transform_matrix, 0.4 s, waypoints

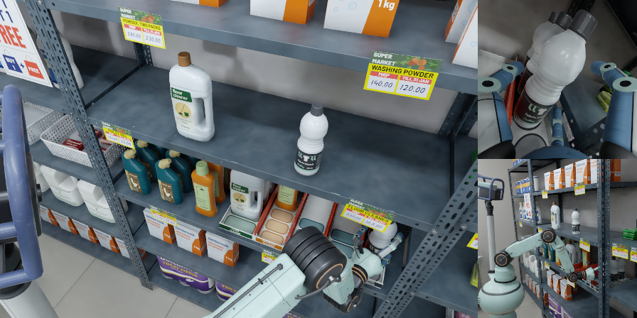R 629 -369 121, 94 -35 0, -35 -94 0, 115, tips 0 -65 147, 57 33 147, -57 33 147. Base. Camera -122 -197 1071, 66 29 -69, 40 -91 0
matrix: -0.001 -0.350 0.937 0.629 -0.001 -0.937 -0.350 -0.369 1.000 -0.001 0.001 0.121; gripper: 0.115; thumb: 0.000 -0.065 0.147; index: 0.057 0.033 0.147; middle: -0.057 0.033 0.147
base: 0.000 0.000 0.000

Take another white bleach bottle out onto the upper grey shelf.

matrix: 0.001 -0.350 0.937 0.645 -0.001 -0.937 -0.350 -0.375 1.000 -0.001 -0.001 0.121; thumb: 0.000 -0.066 0.147; index: 0.057 0.032 0.147
